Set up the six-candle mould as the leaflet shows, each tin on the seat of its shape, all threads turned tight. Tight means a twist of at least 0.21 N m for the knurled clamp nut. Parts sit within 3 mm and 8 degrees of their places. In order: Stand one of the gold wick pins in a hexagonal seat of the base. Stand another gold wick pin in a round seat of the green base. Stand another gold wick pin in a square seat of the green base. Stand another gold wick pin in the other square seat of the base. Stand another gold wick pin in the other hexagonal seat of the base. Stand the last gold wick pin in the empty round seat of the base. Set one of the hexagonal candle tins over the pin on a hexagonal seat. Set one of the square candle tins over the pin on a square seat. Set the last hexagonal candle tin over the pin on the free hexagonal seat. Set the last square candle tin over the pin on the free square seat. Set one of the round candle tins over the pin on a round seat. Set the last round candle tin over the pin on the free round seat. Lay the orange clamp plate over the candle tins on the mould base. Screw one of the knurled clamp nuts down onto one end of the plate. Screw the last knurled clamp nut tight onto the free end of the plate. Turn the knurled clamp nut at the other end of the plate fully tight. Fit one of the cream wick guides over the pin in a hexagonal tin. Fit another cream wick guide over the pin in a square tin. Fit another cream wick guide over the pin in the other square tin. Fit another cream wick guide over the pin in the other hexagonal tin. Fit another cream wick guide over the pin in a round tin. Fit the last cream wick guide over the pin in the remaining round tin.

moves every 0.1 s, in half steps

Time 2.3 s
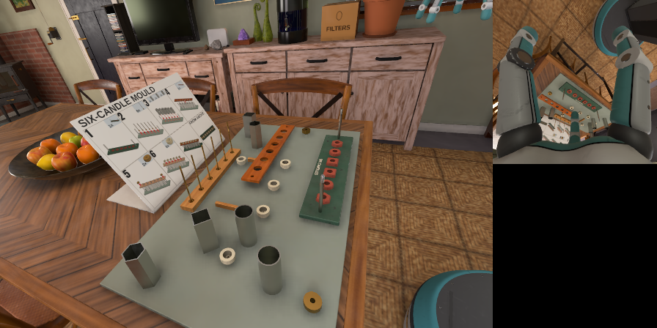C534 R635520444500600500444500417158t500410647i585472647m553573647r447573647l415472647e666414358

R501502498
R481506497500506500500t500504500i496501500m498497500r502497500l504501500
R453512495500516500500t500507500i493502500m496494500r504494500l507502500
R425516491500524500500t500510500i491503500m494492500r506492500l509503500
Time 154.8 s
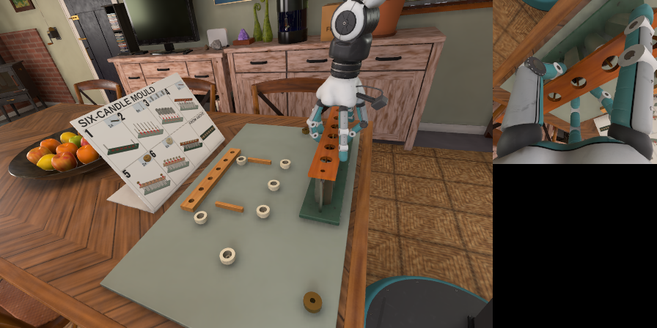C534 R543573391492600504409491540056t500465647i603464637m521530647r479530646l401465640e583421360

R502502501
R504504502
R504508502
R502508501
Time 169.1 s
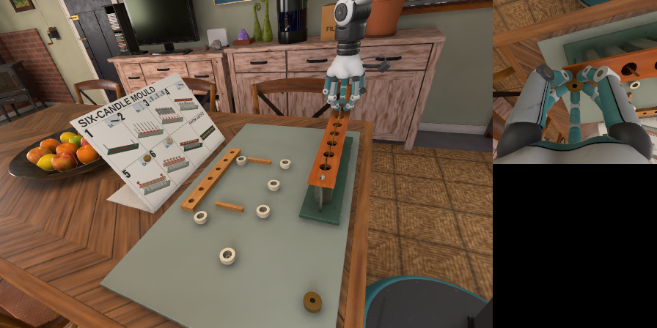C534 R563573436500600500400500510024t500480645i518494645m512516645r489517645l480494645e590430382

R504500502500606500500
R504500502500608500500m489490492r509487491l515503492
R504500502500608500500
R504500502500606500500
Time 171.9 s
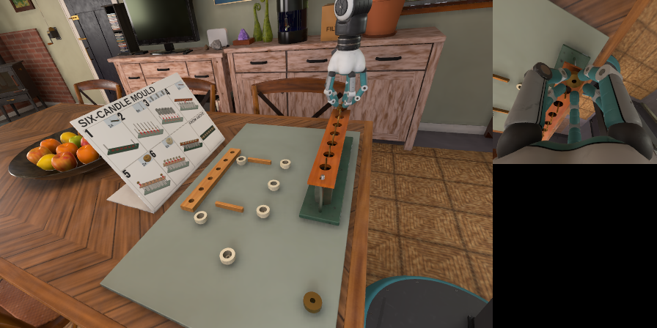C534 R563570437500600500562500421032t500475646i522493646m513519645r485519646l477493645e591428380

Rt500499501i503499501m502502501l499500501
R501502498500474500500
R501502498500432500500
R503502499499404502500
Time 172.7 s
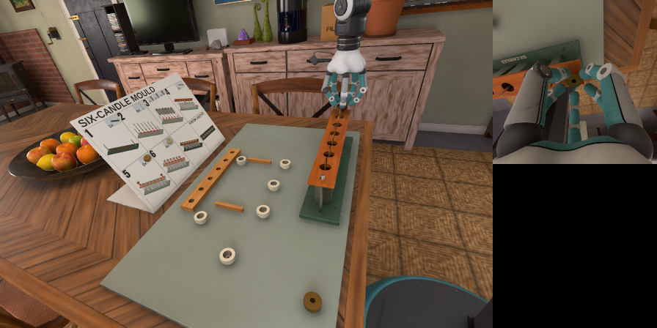C534 R563570437500600500600500501035t500474647i524492646m515520646r485520646l476493646e591428380

R501502498500396500500
R501500498499398502500
R503500499499398502500
R503502499502396501500
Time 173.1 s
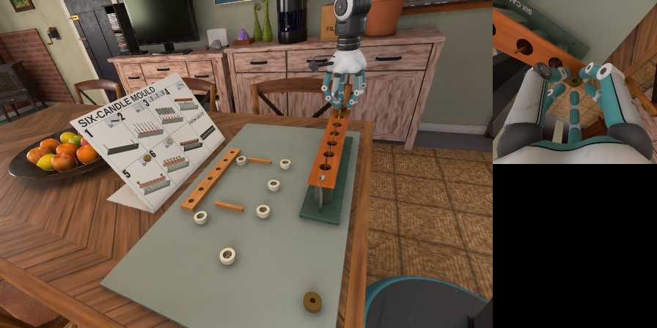C534 R563570437500600499571500571035t500474647i524492646m515520646r485520646l476493646e591428380

R501502498502396501500
R500500500500398500500
R502500501500398500500
R503502499500396500500
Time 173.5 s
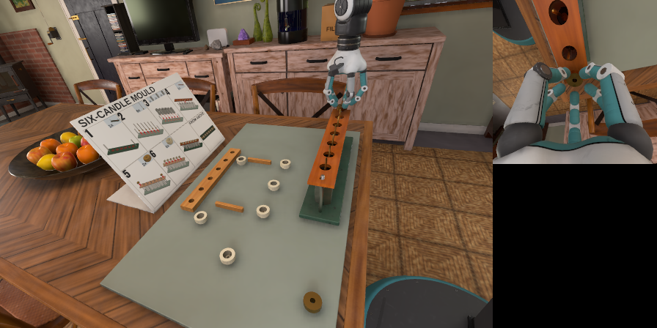C534 R563570437500600500501500600035t500474647i524492646m515520646r485520646l476493646e591428380

R501502498500396500500
R501502498500398500500
R501502498500398500500
R503500499500396500500
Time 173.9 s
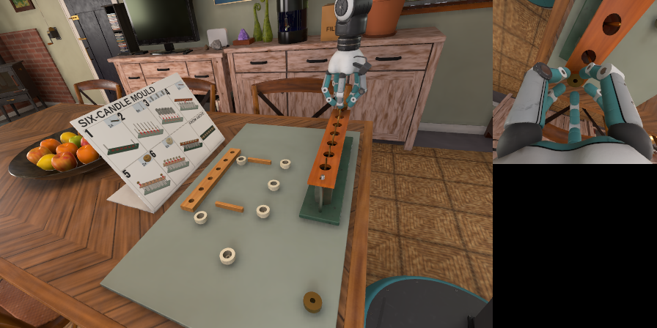C534 R563570437500600500431500572035t500474647i524492646m515520646r485520646l476493646e591428380

R503500499500396500500
R501502498500398500500
R501502498500398500500
R500500500500396500500
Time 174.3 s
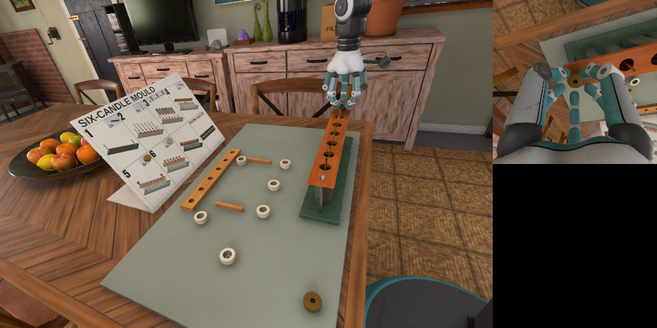C534 R563570437500600500400500493035t500474647i524492646m515520646r485520646l476493646e591428380

R500500500500396500500
R501502498500398500500
R504502497500398500500
R503502499500398500500
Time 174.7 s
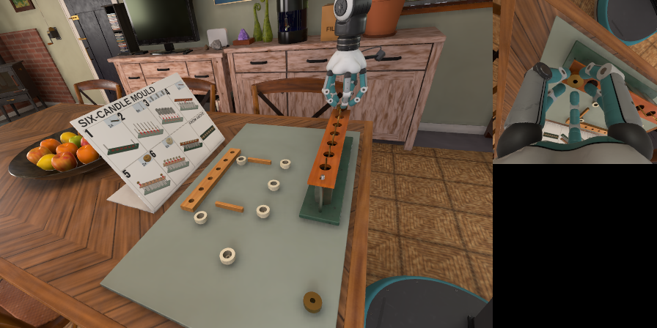C534 R563570437500600500434500425035t500474647i524492646m515520646r485520646l476493646e591428380

R501502498501396503500
R501506498501404503500
R503514499500440500500
R503520499t500503499i499500500m499499500r501500500l501500500
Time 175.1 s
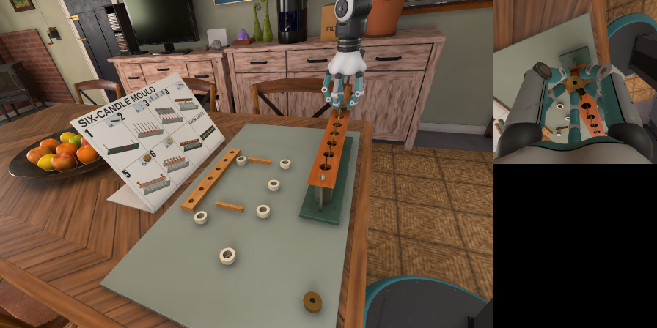C534 R563571437500600500492500400035t500474647i524492646m515520646r485520646l476493646e591429381

R501514498t500506499i496501500m497497500r503497500l504501500
R501506498t500505500
Rt500504500i495502500m497496500l504501500
Ri495502500m498496500r500501500l504501500
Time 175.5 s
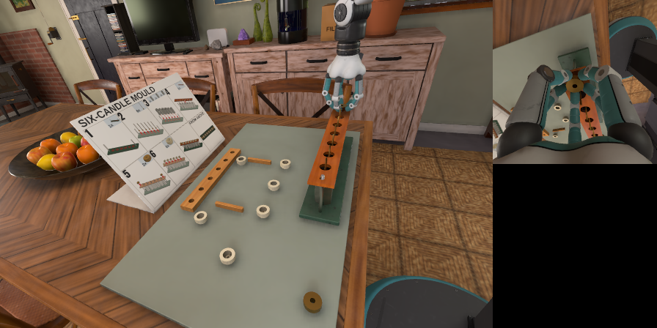C534 R563573437500600500493500400028t500479647i521493647m513518647r487518646l479493647e590430382

Rt500501500i497501500m500499500r500499500l501500500
Rt500505497i494502496m496494496r504494496l507502496
Rt500509495i488504493m492489493r508489494l513504493
Rt500509495
Ri490504494
hold
Rl512505494
hold
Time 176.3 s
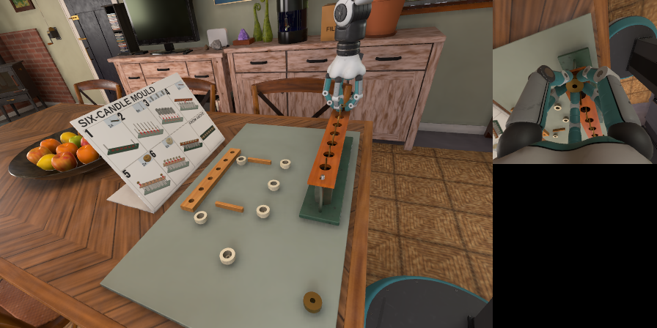C534 R563573437500600500493500400025t500481646i518494646m512517646r488517646l480493646e590430382

R501500498500506500500
R501500498500542500500
R503500499500582500500
R503500499500600500500t500509496i489504494m492489493r506490494l512504493
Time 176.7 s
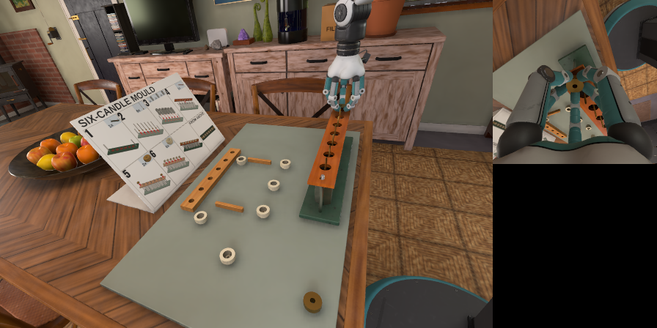C534 R563573437500600499463499407025t500481646i518494646m512517646r488518646l480494646e590430382

R501500498500602500500t500510495i487505493m491488492r507488493l514504492
R500500500501602498500t500511495i486506492m490486491r508486492l516505491
R502500501501602498500t500512494i485506491m489486490l516505491
R502500501500604500500
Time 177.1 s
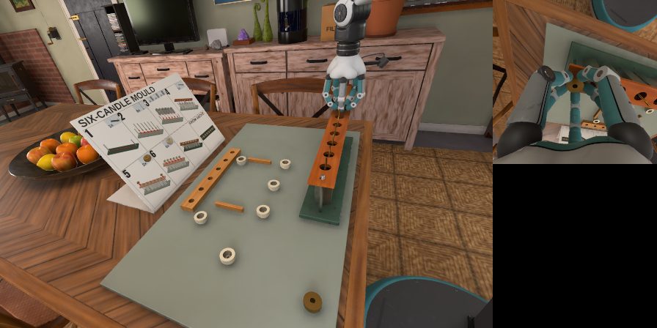C534 R563573436500600500409500459024t500481646i518494646m512517646r488517646l481494646e590430382

R502500501500604500500r508486492
R502500501500604500500
R502500501500602500500
R502500501500602500500
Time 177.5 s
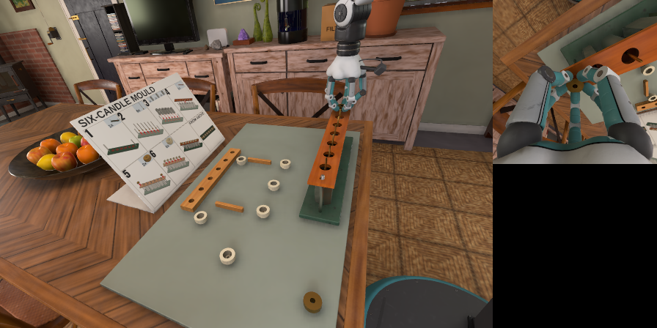C534 R563573436500600499403500526024t500481646i518494646m512517646r488517646l481494646e590430382

R502500501500604500500
R502500501500604500500
R502500501500602500500
R504500502500602500500
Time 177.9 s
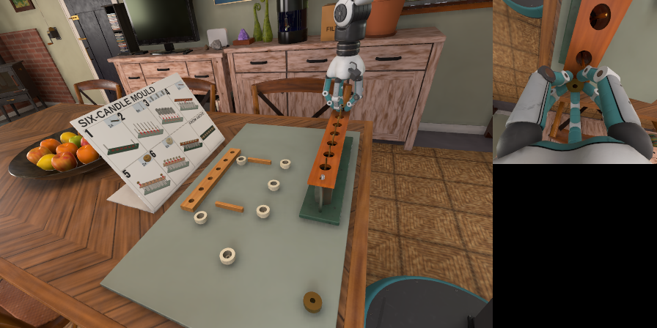C534 R563573436500600499457501590024t500481646i518493646m512516646r488517646l481494646e590430382

R504500502501604498500
R504500502501604498500
R504500502502604501500
R504500502502602501500
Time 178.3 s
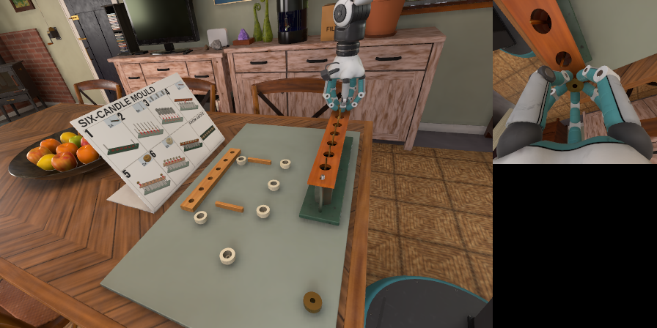C534 R562573436500600500524500597024t500481646i518493646m512516646r488517645l481493646e590430382

R504500502500602500500
R504500502500604500500
R504500502500604500500i485508491r507486492
R504500500500602500500
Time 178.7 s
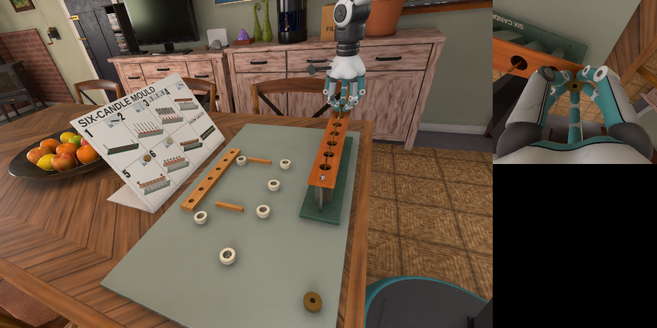C534 R562573436500600500590500544024t500481646i518493646m512516646r488517645l481493646e590430382

R504500500500602500500
R504500500500604500500
R504500500500604500500
R504500500501604498500
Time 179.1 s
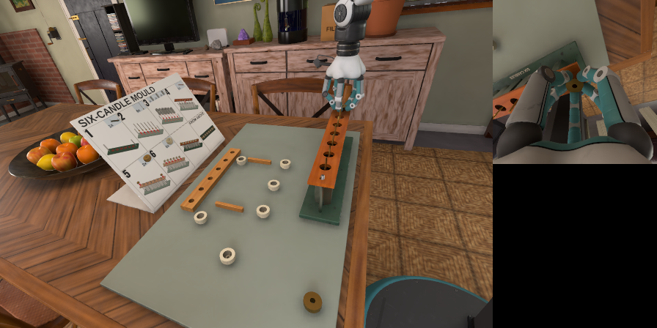C534 R562573437499600500595500469024t500481646i518494646m511516646r487516646l481493646e590430382

R503500499501602498500
R503500499500582500500t500507496i492504496m495492495r505493496l509504495
R503500499500544500500t500501500i499500500m500499500r501499500l501500500
R503496499t500499500i501500500m501500500r500501500l499500500
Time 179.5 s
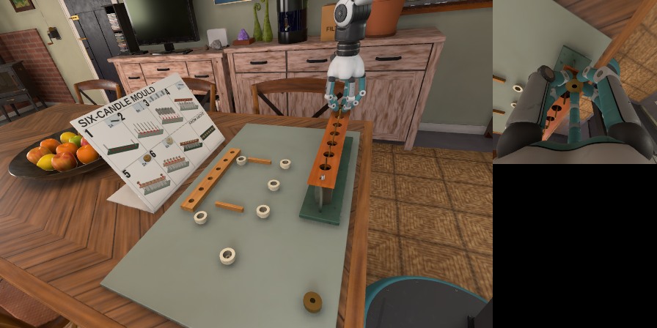C534 R563573437500600500563500422025t500480646i519494646m512517646r487517646l480493646e590430382

R503494499i501500500m501500500
R503490499t500499499i501500499m500500499r500500499l500500499
R501486498m500501499r500500499l500500499
R501486498t500497500i503499500m502503500r498502500l498499500
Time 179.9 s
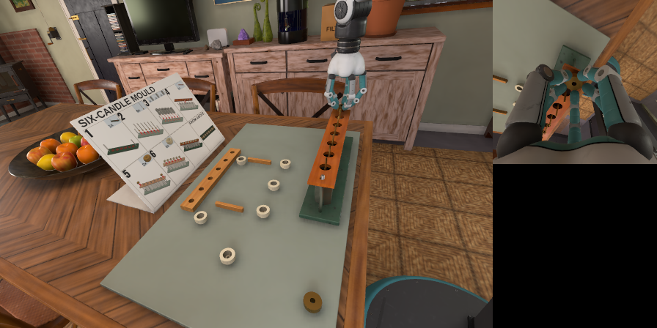C534 R563571437500600500563500422027t500479646i520493646m512517645r487518646l479492646e591429381

Rt500496500
Ri503499501r499502501
Rt500498500i503499500l498500500
Ri502500500
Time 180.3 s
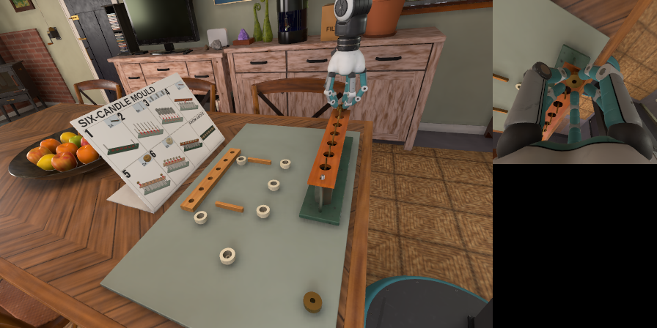C534 R563570437500600500563500422034t500475646i523492646m514520646r485520646l476491646e591428380

R501502498500480500500
R501502498500440500500m501501500
R503502499500410500500
R503500499500400500500
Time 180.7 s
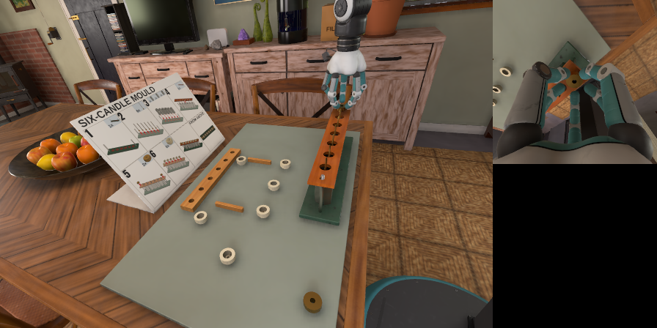C534 R563570437500600500588500452035t500474646i524492646m515521646r485521647l475492646e591429380

R503500499499398502500
R501500498499396502500
R501502498500396500500
R501502498502398501500
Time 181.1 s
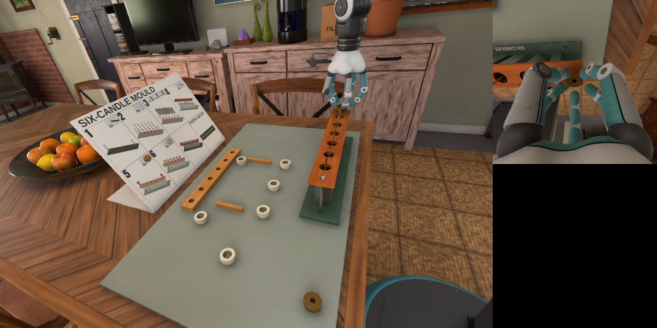C534 R563570437500600500596500527035t500474646i524492646m515521646r485521647l475492646e591428380

R500502500500398500500
R502500501500398500500
R503502499500396500500
R503502499499396502500
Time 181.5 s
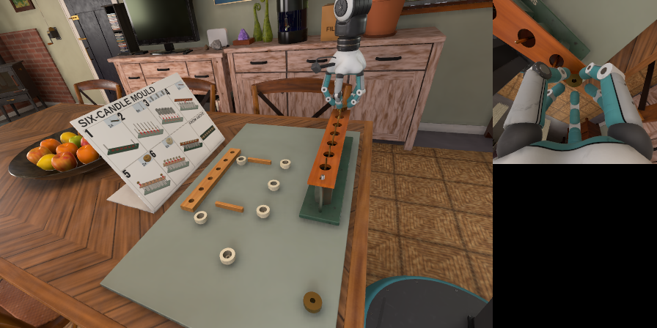C534 R563570437500600500558500581035t500474646i524492646m515521646r485521647l475492646e591428380

R501500498499398502500
R501500498500398500500
R501502498500396500500
R501502498500396500500
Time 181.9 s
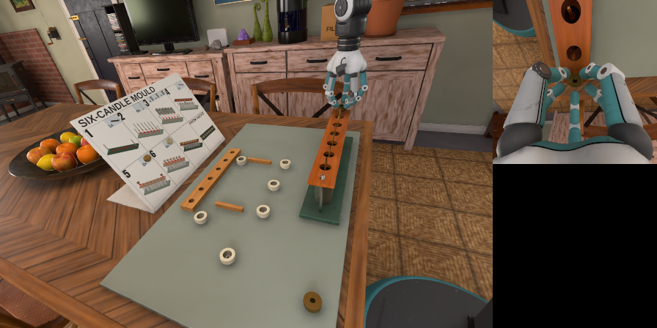C534 R563570437500600500475500597035t500474646i524492646m515521646r485521647l475492646e591429380

R503502499500398500500
R503500499500398500500
R501500498500398500500
R500502500502398501500
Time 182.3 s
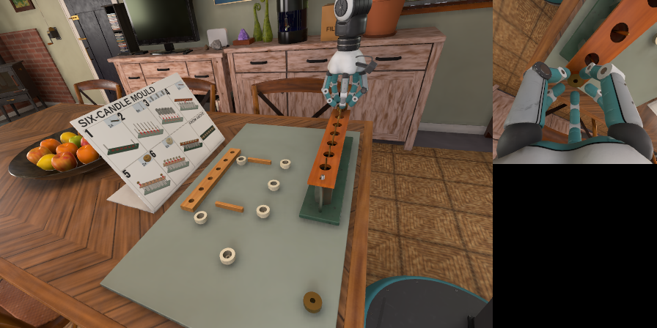C534 R563570437500600500420500560035t500474646i524492646m515521646r485521647l475492646e591428380

R500502500500398500500
R503502499500396500500
R501500498500396500500
R501500498500398500500
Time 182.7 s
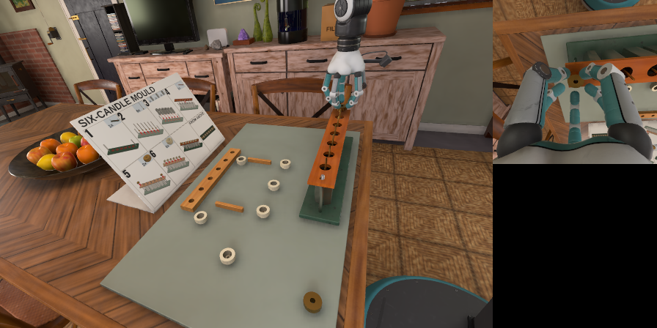C534 R563570437500600500401500487035t500474646i524492646m515521646r485521647l475492646e591429380

R501500498500398500500
R503502499500398500500
R503502499499396502500
R501502498499396502500
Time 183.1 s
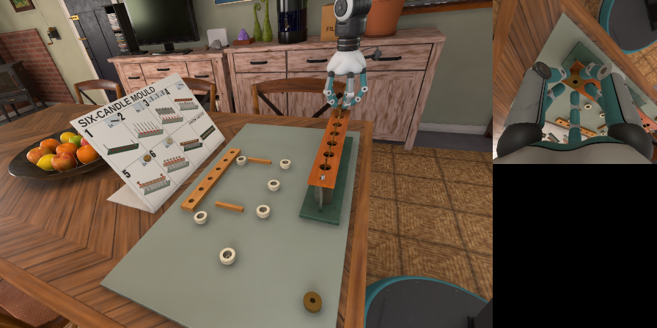C534 R563570437500600499446500416035t500474646i524492646m515521646r485521647l475492646e591429380

R501504498502400501500
R503512499502432501500
R503520499500474500500r501499500
R501518498500496500500t500504500i497501500m498497500r503496500l504502500
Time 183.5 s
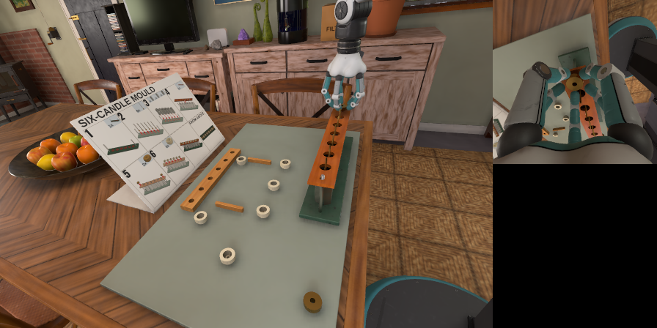C534 R563572437500600500493500400035t500474646i524492646m515521646r485520647l475492646e591430382

Rm496494500
Rt500504500i496501500m498497500r503496500l504502500
Rt500504500i496501500m498496500r500500499l505501500
Rt500502500m501500500r500500499l505501500
